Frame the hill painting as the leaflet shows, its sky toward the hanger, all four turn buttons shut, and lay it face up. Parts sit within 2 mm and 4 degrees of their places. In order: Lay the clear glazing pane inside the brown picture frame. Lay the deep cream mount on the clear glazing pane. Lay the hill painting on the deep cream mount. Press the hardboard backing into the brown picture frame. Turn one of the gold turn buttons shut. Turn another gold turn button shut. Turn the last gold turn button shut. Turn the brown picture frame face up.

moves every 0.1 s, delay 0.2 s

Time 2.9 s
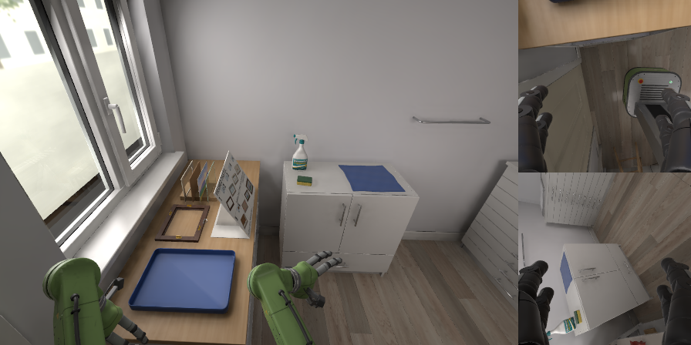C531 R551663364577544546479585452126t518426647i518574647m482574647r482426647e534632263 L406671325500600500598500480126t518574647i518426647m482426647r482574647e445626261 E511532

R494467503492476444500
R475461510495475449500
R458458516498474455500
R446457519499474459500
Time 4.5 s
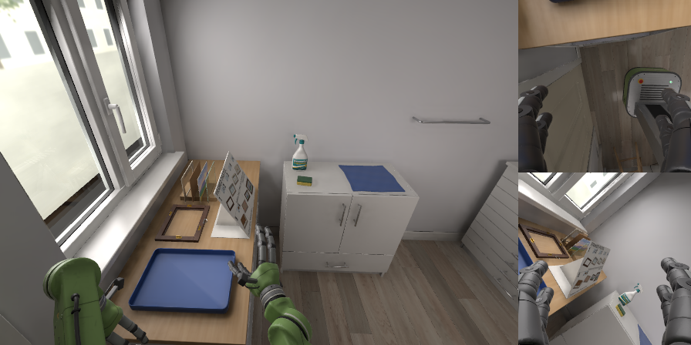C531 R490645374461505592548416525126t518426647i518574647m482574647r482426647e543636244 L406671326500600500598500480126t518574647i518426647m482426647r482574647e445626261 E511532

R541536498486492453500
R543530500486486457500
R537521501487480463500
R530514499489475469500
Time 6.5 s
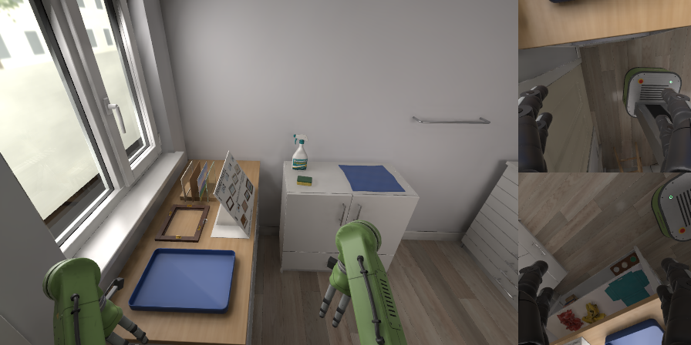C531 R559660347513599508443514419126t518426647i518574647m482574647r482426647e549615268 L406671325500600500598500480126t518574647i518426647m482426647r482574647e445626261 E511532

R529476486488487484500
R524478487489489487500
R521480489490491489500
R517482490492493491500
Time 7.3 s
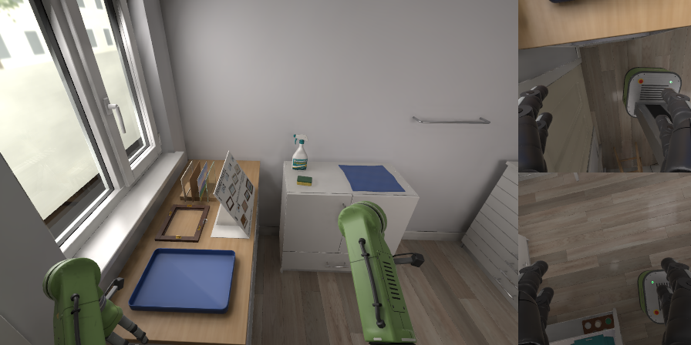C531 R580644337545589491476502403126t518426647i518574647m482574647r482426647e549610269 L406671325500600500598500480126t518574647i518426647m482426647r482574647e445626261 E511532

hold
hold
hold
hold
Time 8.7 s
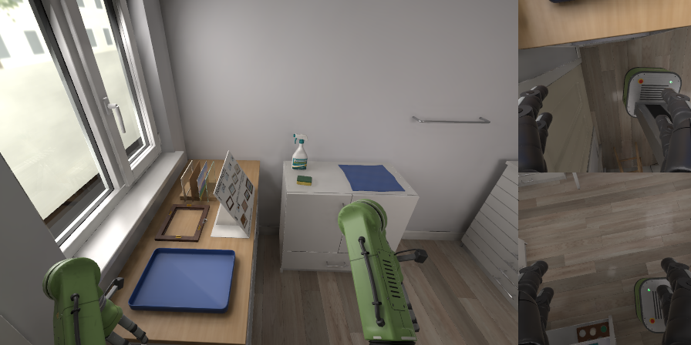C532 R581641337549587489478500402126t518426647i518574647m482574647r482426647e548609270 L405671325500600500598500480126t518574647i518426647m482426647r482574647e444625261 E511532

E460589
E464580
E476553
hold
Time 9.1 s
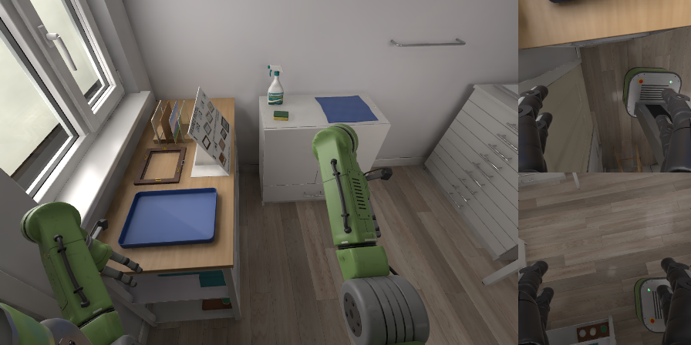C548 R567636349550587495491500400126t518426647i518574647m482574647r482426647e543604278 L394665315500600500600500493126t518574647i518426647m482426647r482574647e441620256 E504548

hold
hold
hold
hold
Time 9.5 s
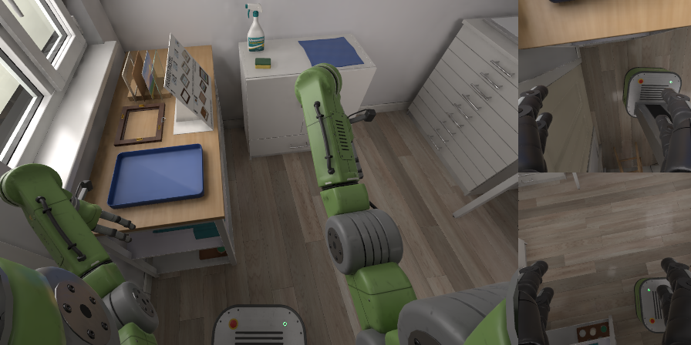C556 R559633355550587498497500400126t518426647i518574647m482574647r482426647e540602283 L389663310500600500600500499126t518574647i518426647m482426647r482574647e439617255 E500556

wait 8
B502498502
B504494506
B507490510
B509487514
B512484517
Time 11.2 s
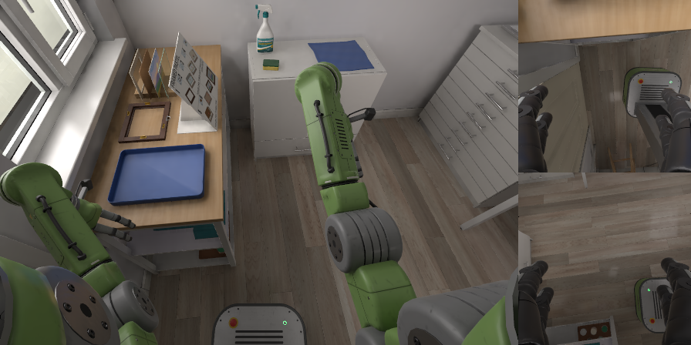C556 R559633355550587499497500400126t518426647i518574647m482574647r482426647e540602282 L389663311500600500600500499126t518574647i518426647m482426647r482574647e439618255 E500556

B525467535
B528464538
B530462542
B532460545
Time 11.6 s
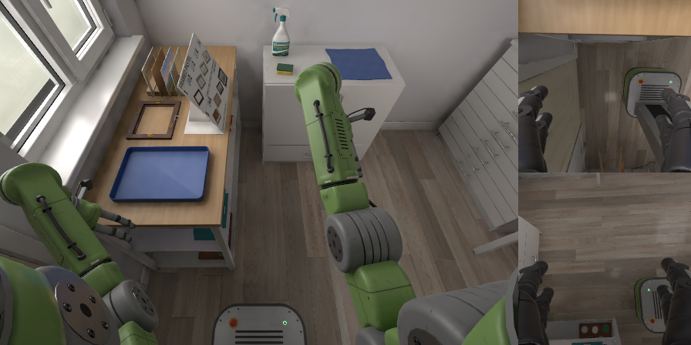C556 R559633355550587499497500400126t518426647i518574647m482574647r482426647e539602281 L389663310500600500600500499126t518574647i518426647m482426647r482574647e438618254 E500556

B535457547
B537454550
B539452553
B540450555
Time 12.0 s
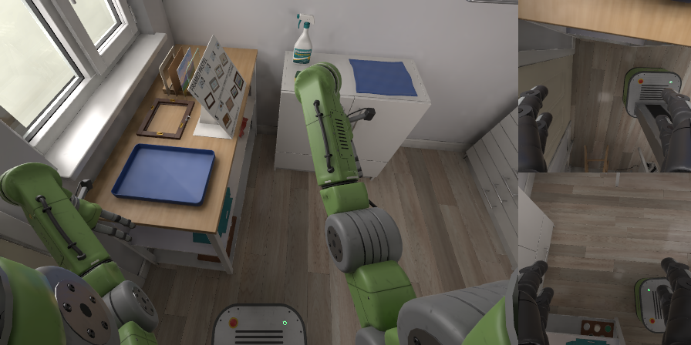C556 R559633355550587499497500400126t518426647i518574647m482574647r482426647e539602281 L389663311500600500600500499126t518574647i518426647m482426647r482574647e438618255 E500556

B542448557
B543446559
B545444561
B547443563
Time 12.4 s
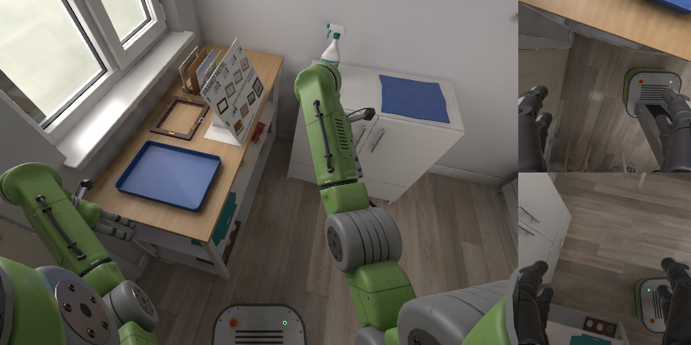C556 R559633355550587499497500400126t518426647i518574647m482574647r482426647e538602280 L389663311500600500600500499126t518574647i518426647m482426647r482574647e437618254 E500556

B548443564
B549442565
B549440566
B550440567
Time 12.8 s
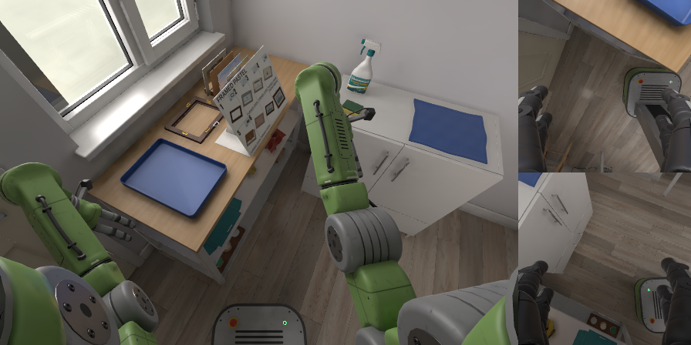C556 R559633355550587499497500400126t518426647i518574647m482574647r482426647e538602280 L389663311500600500600500499126t518574647i518426647m482426647r482574647e436618254 E500556

B550440567
B550439568
B550438568
B551439568
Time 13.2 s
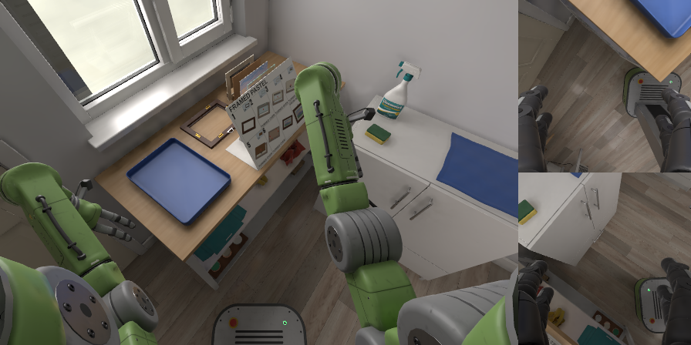C556 R559633355550587499497500400126t518426647i518574647m482574647r482426647e540602283 L389663311500600500600500499126t518574647i518426647m482426647r482574647e439618255 E500556

B551439567
B550440567
B549441566
B548442565
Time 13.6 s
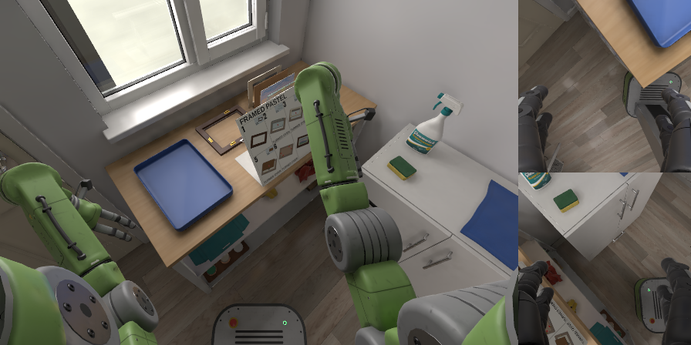C556 R559633355550587498497500400126t518426647i518574647m482574647r482426647e539602283 L389663310500600500600500499126t518574647i518426647m482426647r482574647e439618255 E500556

B547442564
B546444562
B545445561
B544446559
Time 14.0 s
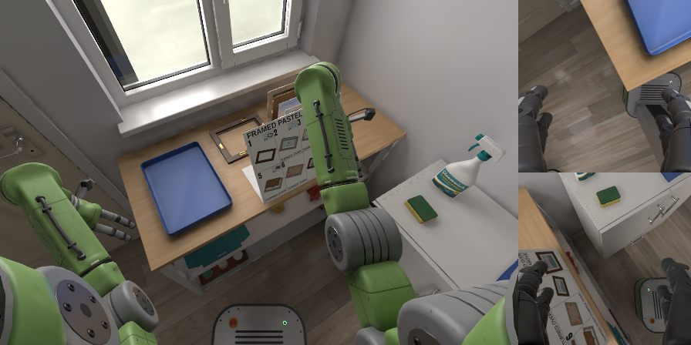C556 R559633355550587498497500400126t518426647i518574647m482574647r482426647e540602283 L389663310500600500600500499126t518574647i518426647m482426647r482574647e439618255 E500556

B542448557
B540451554
B538453552
B537455550
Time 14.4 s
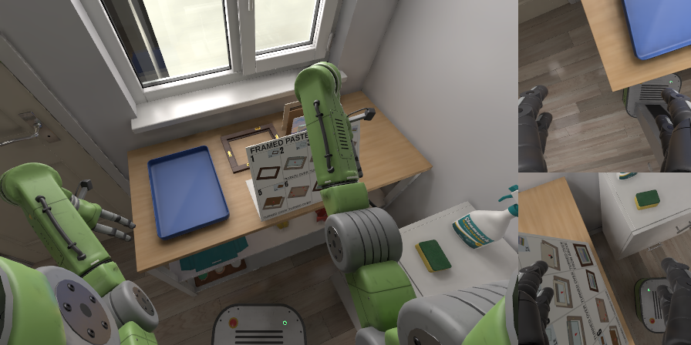C556 R559634355550587498497500400126t518426647i518574647m482574647r482426647e539602283 L389663310500600500600500499126t518574647i518426647m482426647r482574647e438617254 E500556

B534457547
B532459544
B530462541
B528465538
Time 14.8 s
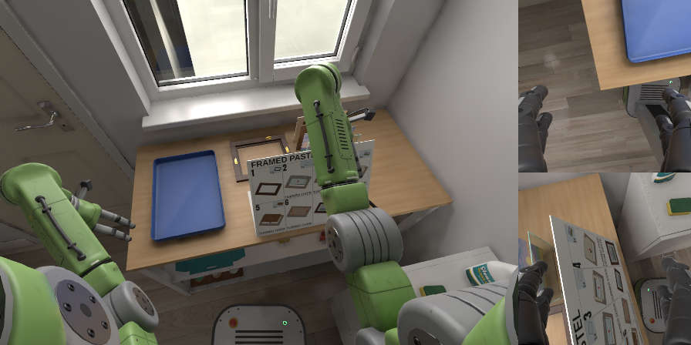C556 R559633355550587498497500400126t518426647i518574647m482574647r482426647e540602282 L389663310500600500600500499126t518574647i518426647m482426647r482574647e439617254 E500556

B525468535
B522471532
B520474528
B517478524
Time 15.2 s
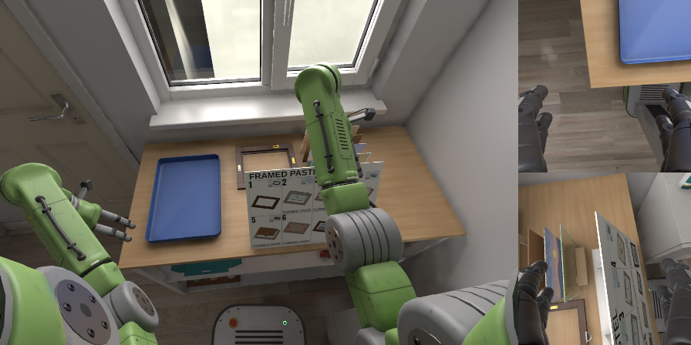C556 R559634355550587498497500400126t518426647i518574647m482574647r482426647e538602281 L389663310500600500600500499126t518574647i518426647m482426647r482574647e438617254 E500556

B514481520
B511485517
B509488513
B507491509
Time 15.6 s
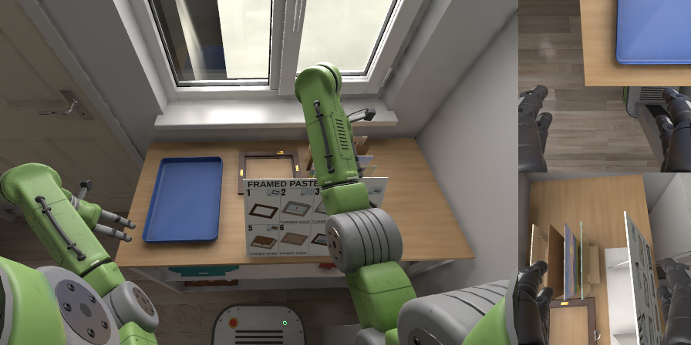C556 R559633354550587498497500400126t518426647i518574647m482574647r482426647e540602282 L389663310500600500600500499126t518574647i518426647m482426647r482574647e439617254 E500556

B504495505
hold
hold
hold
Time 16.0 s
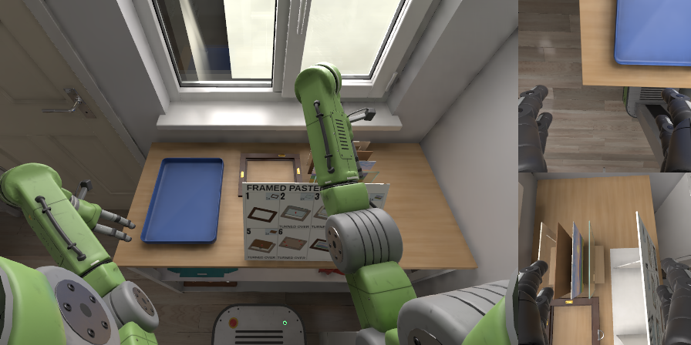C556 R559634354550587498497500400126t518426647i518574647m482574647r482426647e539602282 L389663310500600500600500499126t518574647i518426647m482426647r482574647e439617254 E500556

hold
hold
hold
hold
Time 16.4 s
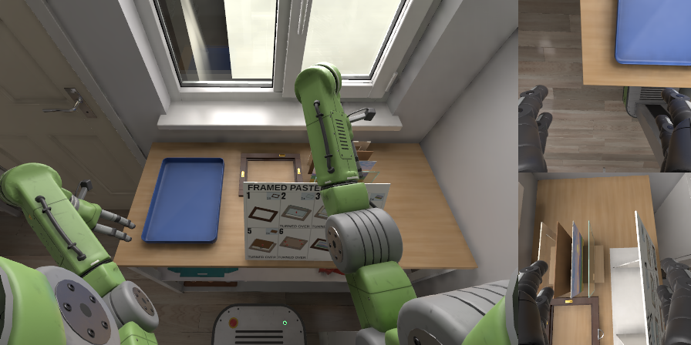C556 R559633355550587499497500400126t518426647i518574647m482574647r482426647e540602283 L389663310500600500600500499126t518574647i518426647m482426647r482574647e440617255 E500556

hold
hold
hold
hold
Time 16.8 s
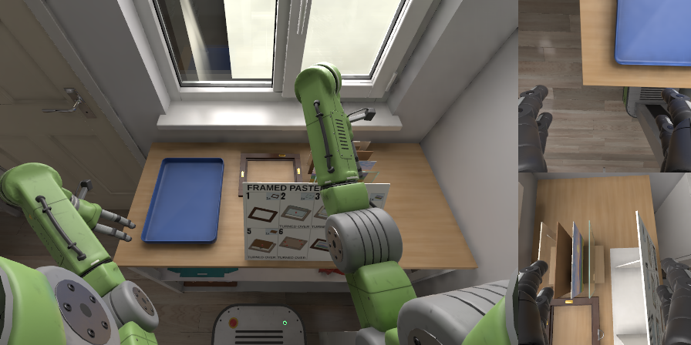C556 R559633355550587498497500400126t518426647i518574647m482574647r482426647e540602283 L389663310500600500600500499126t518574647i518426647m482426647r482574647e439617254 E500556

hold
hold
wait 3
B502500500
B505500500
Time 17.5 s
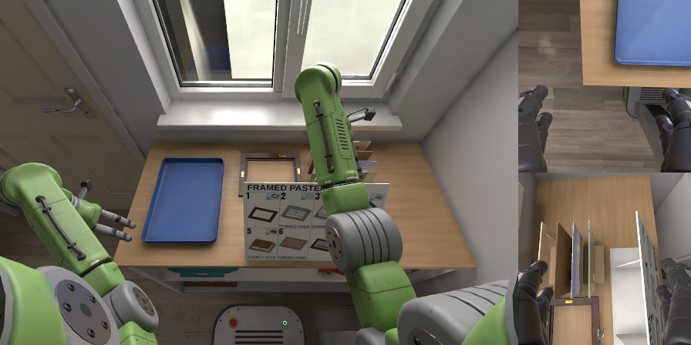C556 R559633355550587498497500400126t518426647i518574647m482574647r482426647e540602283 L389663310500600500600500499126t518574647i518426647m482426647r482574647e439617254 E500556

B508500500
B509500500
B509500500
B509500500
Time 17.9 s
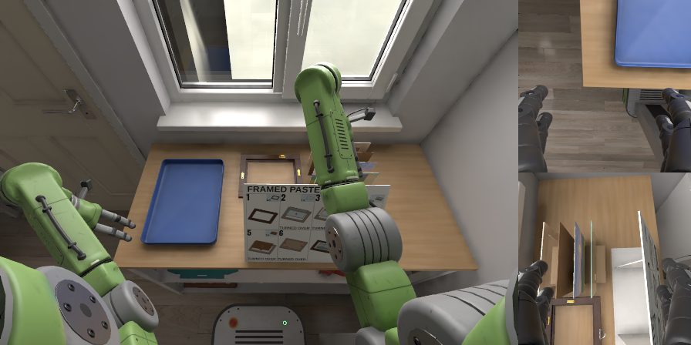C556 R559633355550587499497500400126t518426647i518574647m482574647r482426647e540602283 L389663311500600500600500499126t518574647i518426647m482426647r482574647e439618255 E500556

B508500500
B505500500
hold
hold
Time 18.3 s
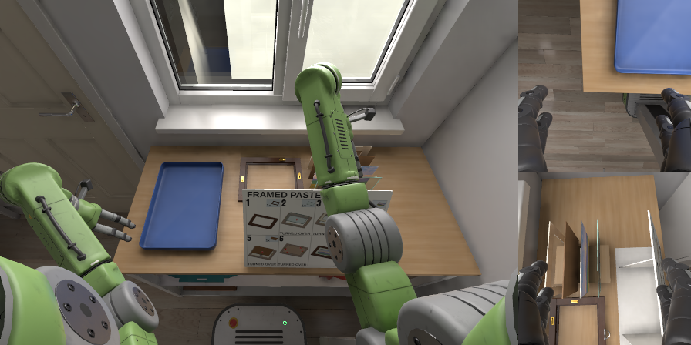C556 R559633354550587498497500400126t518426647i518574647m482574647r482426647e540602282 L389663310500600500600500499126t518574647i518426647m482426647r482574647e439617254 E500556

hold
hold
hold
hold
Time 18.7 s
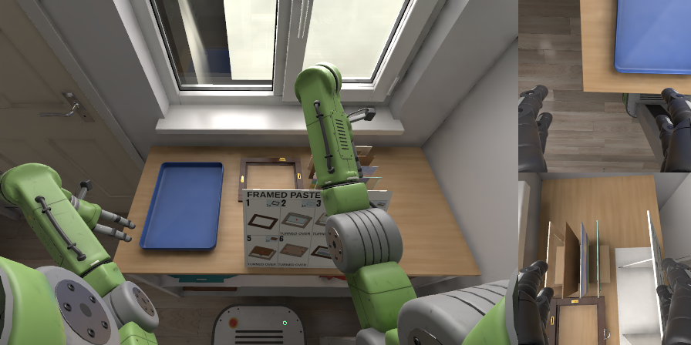C556 R559633355550587499497500400126t518426647i518574647m482574647r482426647e540602283 L389663310500600500600500499126t518574647i518426647m482426647r482574647e439618255 E500556

hold
hold
hold
hold
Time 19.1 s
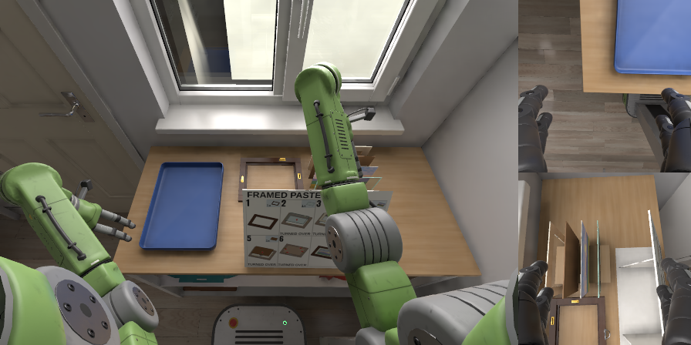C556 R559633355550587498497500400126t518426647i518574647m482574647r482426647e540602283 L389663310500600500600500499126t518574647i518426647m482426647r482574647e439617254 E500556

hold
hold
hold
hold
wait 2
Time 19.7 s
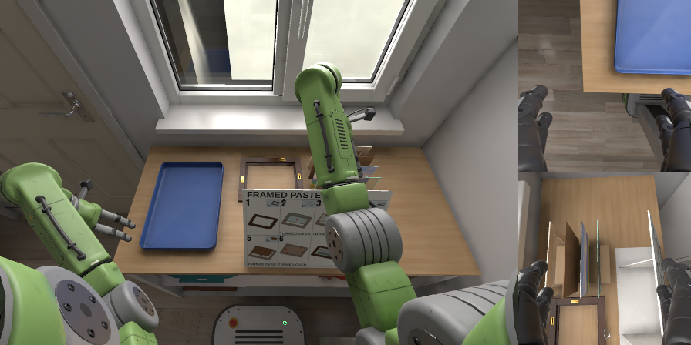C556 R559633355550587498497500400126t518426647i518574647m482574647r482426647e540602283 L389663310500600500600500499126t518574647i518426647m482426647r482574647e439617254 E500556

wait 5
Rt500506500i500494500m500494500r500505500 L501499499500510500500
Rt500511500i500489500m500489500r500511500 L501499499500521500500
Rt500511500i500489500m500489500r500511500 L500499499500534500500
Rt500509500i500489500m500489500r500511500 L500500499500544500500
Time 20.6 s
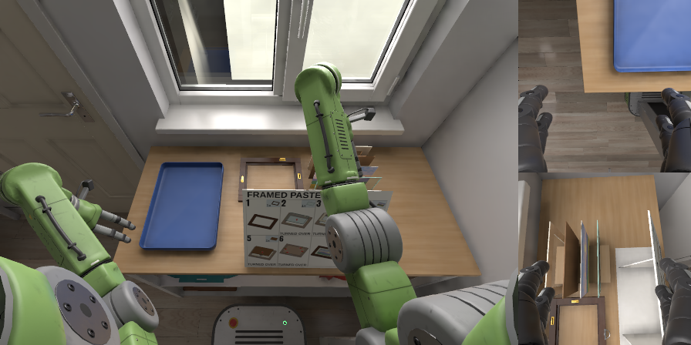C556 R559633355550587498497500400124t518430647i518570647m482570647r482430647e540602283 L389663310500600500599500490126t518574647i518426647m482426647r482574647e439618255 E500556

Rt500506500i500489500m500489500r500511500 L500500499500549500500
Rt500505500i500489500m500489500r500511500 L501500499500550500500
Rt500505500i500489500m500489500r500511500 L501499499500549500500e499502501
Rt500507500i500489500m500489500r500511500 L501499499500549500500e500499500
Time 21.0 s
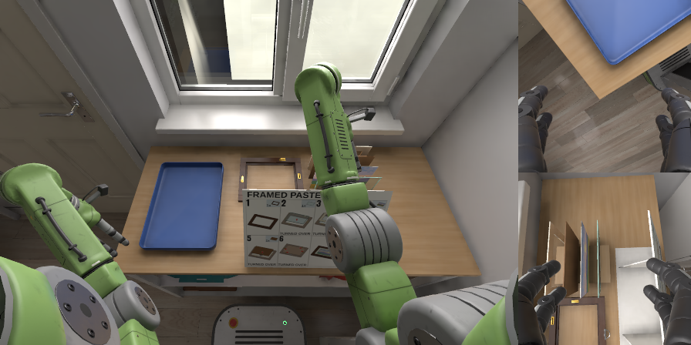C556 R559633355550587498497500400095t518443647i518553647m482553647r482446647e540602283 L389663310500600500568500427126t518574647i518426647m482426647r482574647e439621255 E500556

Rt500508500i500489500m500489500r500511500 L500499498500549500500
Rt500508500i500489500m500489500r500511500e500501501 L501500499500550500500e499500501
Rt500509500i500488500m500488500r500511500 L500499499500550500500
Rt500509500i500488500m500488500r500512500 L501499499500549500500
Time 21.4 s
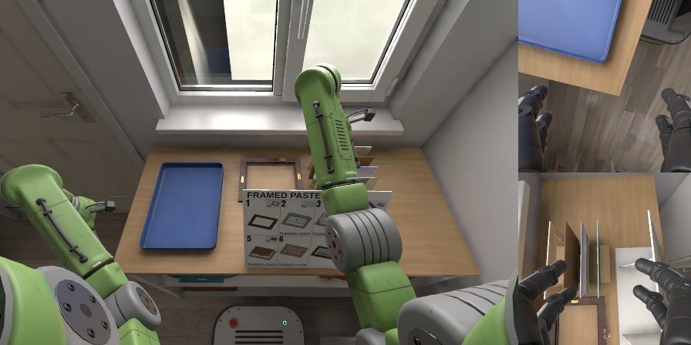C556 R559634355550587498497500400073t518452647i518540647m482540647r482459647e540602283 L389663310500600500503500400126t518574647i518426647m482426647r482574647e439622255 E500556

Rt500509500i500488500m500488500r500512500 L500499499500549500500
Rt500510500i500487500m500487500r500513500 L501499499500549500500
Rt500512500i500487500m500487500r500513500 L501500499500549500500
Rt500513500i500494500m500494500r500508500 L500499499500548500500
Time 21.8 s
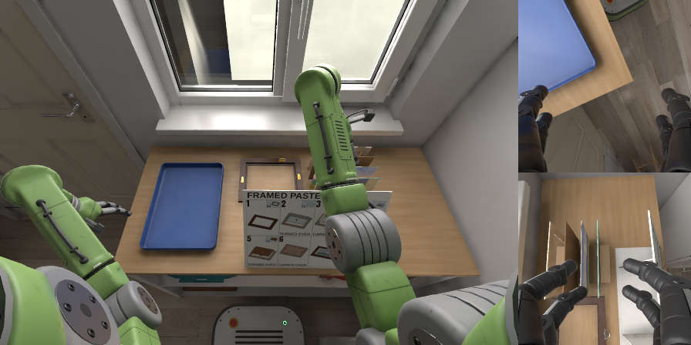C556 R559634355550587499497500400046t518464647i518526647m482526647r482474647e540603283 L389664310500600500437500422126t518574647i518426647m482426647r482574647e438625256 E500556

Rt500513499i500494499m500494499r500506499 L500499499500540500500
Rt500510499i500498499m500498499r500502499 L501499500500529500500
Rt500506498i500487496m500487496r500513496 L504500502500518500500
Rt500501500i500498500m500498500r500502500 L506500507501510500500
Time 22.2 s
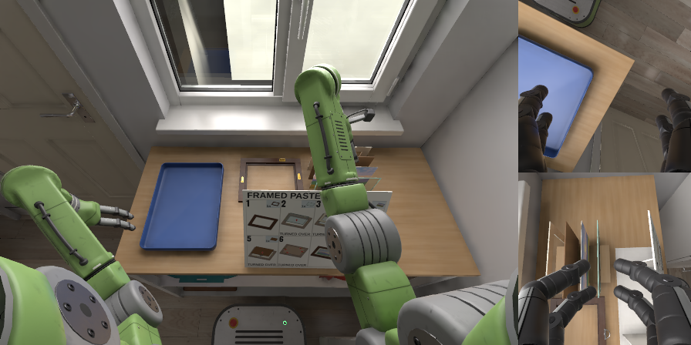C556 R559634355550587499497500400024t518478647i518518647m482518647r482482647e540603283 L389664310500600500406500465126t518574647i518426647m482426647r482574647e438627256 E500556

Rt500501500i500499500m500499500r500501500 L511501514501509500500
Rt500510497i500489496m500489496r500511496 L516502521502512500500
Rt500501501i500502501m500502501r500498501 L520503527502516500500
Rt500500501i500500501m500500501r500500501 L522503530503518500500
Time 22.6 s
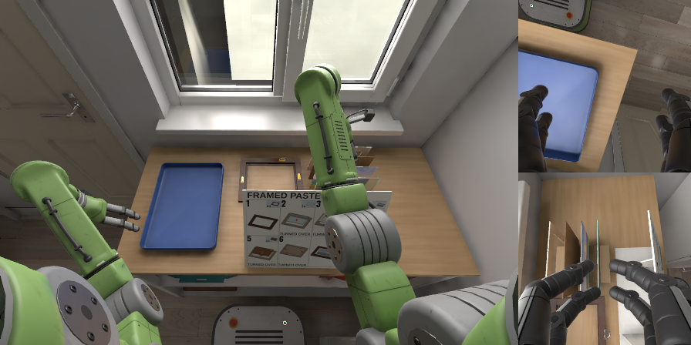C556 R559634355550587499497500400011t518484645i518511645m482511645r482489645e540603283 L393664316500600501401500485126t518574647i518426647m482426647r482574647e438628258 E500556

Ri500508503m500508503r500492503 L523503532503519500500
L523503532504520500500
R501502499 L523503532503520500500
R501504499 L523503532503519499500
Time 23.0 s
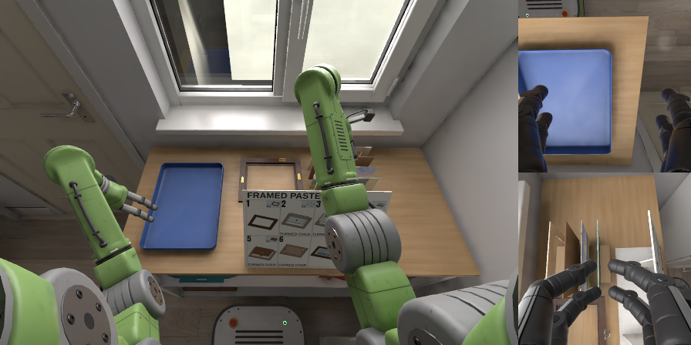C556 R559634355550587499497500400013t518484646i518513646m482513646r482487646e540602283 L401666328501600504400500509126t518574647i518426647m482426647r482574647e437630262 E500556

R501509500 L523503532503519499500
R500512501 L523503532504520499500
R500516502 L523503533504520499500
R501518502 L523503533503519498500
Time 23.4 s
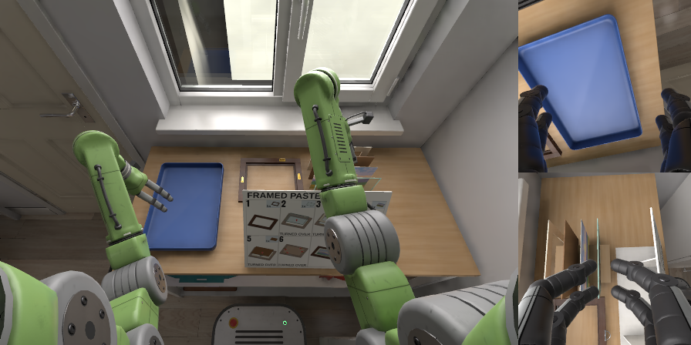C556 R559638355550587498497500400015t518484646i518515647m482515647r482485647e540605283 L412668343503600507409500540126t518574647i518426647m482426647r482574647e437631271 E500556

R501519502 L523503532503519498500
R501519502 L523503532503519498500
R500519502 L522503532503520498500
R500519502 L522502532503520498500
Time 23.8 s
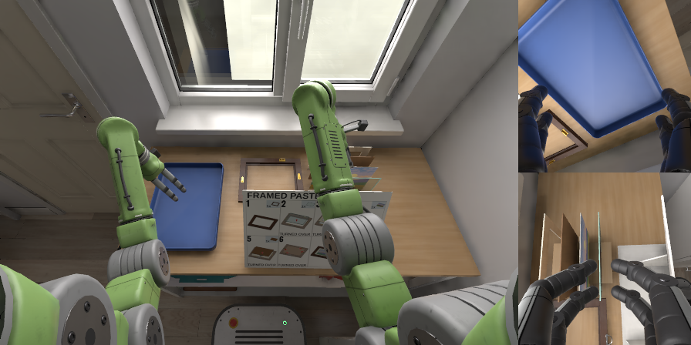C556 R559645356550587498497500400015t518484646i518515647m482515647r482485647e540608283 L420669356508599509421500562126t518574647i518426647m482426647r482574647e437631278 E500556

R501519502 L522502532503519498500
R501519502 L523503532503519498500
R501520502 L523503533502519498500
R500519502 L522503532502519498500
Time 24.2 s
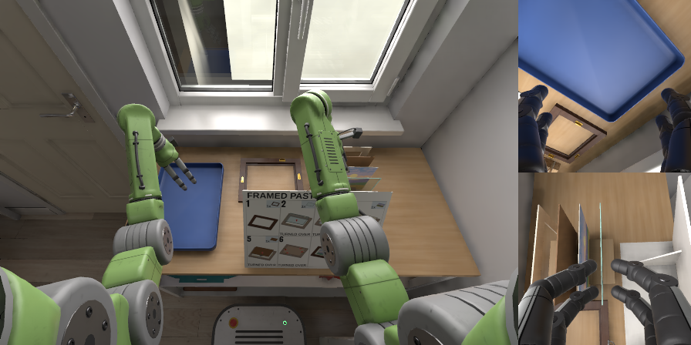C556 R559653358550587498497500400015t518484646i518515647m482516647r482485647e540612283 L430671369513599509442501581126t518574647i518426647m482426647r482574647e438628289 E500556

R500517501 L520502529502517497500
R500514501 L516502524502515498500
R500510500 L512500517502511499500
R500506500 L508500510502507499500
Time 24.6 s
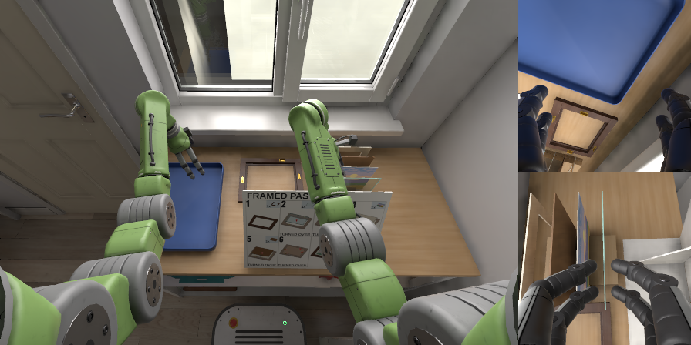C556 R559662359550587498497500400015t518484646i518515647m482516647r482485647e540616283 L440673383519598505468501595126t518574647i518426647m482426647r482574647e439620303 E500556

hold
L501499500
hold
R501500498
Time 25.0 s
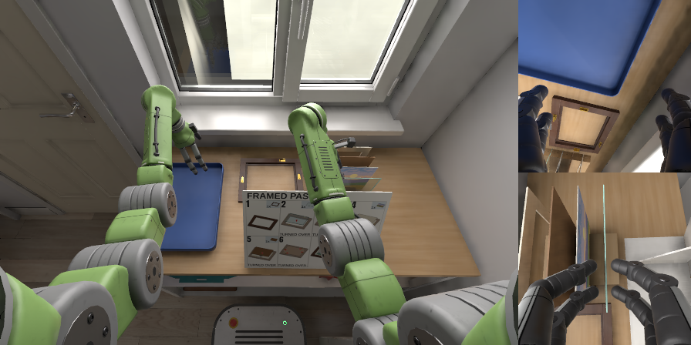C556 R559663359550587498497500400015t518484646i518515647m482516647r482485647e540617284 L442673386520598505474500597126t518574647i518426647m482426647r482574647e439618306 E500556

hold
hold
hold
R500499499
L500498497
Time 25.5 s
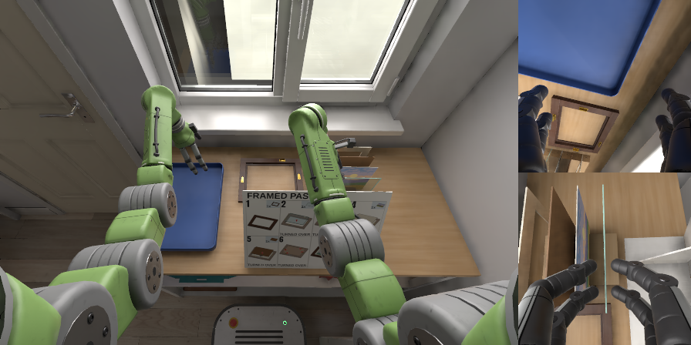C556 R559664359550587498497500400015t518484646i518515647m482516647r482485647e540617283 L442673387520598506474500596126t518574647i518426647m482426647r482574647e439618306 E500556

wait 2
L501499499
hold
R501504499
R501511499
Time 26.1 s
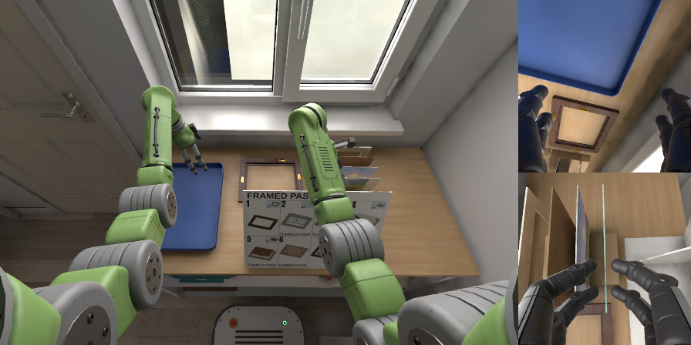C556 R559663359550587499497500400015t518484646i518515647m482516647r482485647e540617284 L442673386520598506474500596126t518574647i518426647m482426647r482574647e439618306 E500556

R501519498
R501526498
R501526498
R500519499
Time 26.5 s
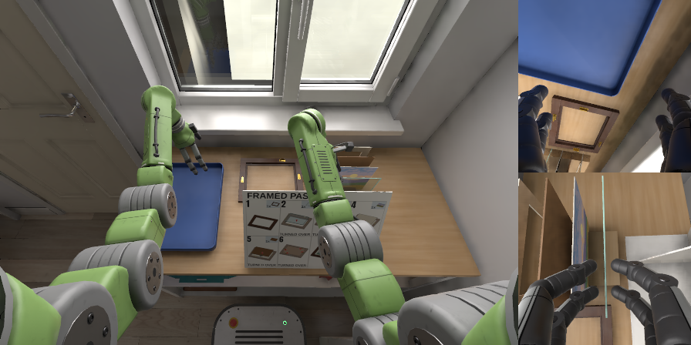C556 R559669359550587498497500400015t518484646i518515647m482516647r482485647e540618284 L442673386520598506474500596126t518574647i518426647m482426647r482574647e439618306 E500556

R500510499
R500504499
hold
hold
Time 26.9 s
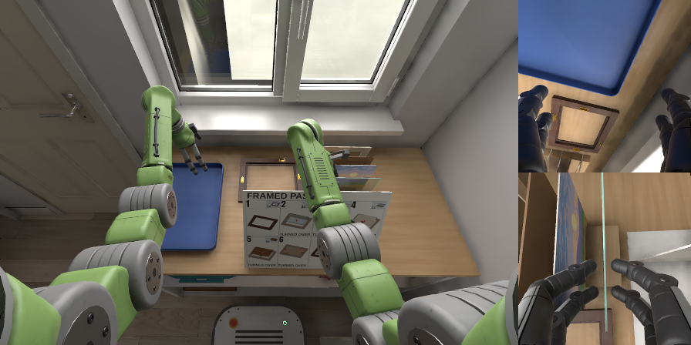C556 R560677359550587498497500400015t518484646i518515647m482516647r482485647e540621283 L442673386520598506474500596126t518574647i518426647m482426647r482574647e439618306 E500556

Rt500504501i500495500m500494500r500506500
hold
Rt500505500i500494500m500494500r500506500
Rt500506500i500494500m500494500r500506500
Rt500506500i500494500m500494500r500506500
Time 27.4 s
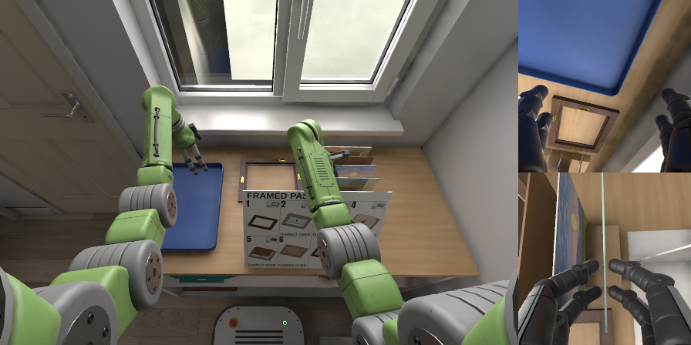C556 R560677359550587498497500400008t518488647i518512647m482511647r482489647e540621283 L442673386520598506474500596126t518574647i518426647m482426647r482574647e439618306 E500556

Rt500506500i500495500
R500498498t500505497i500491496m500491496r500509496
R500495498t500514491i500477486m500477486r500523486
R501487499t500523485i500466476m500465476r500534476 L500499499
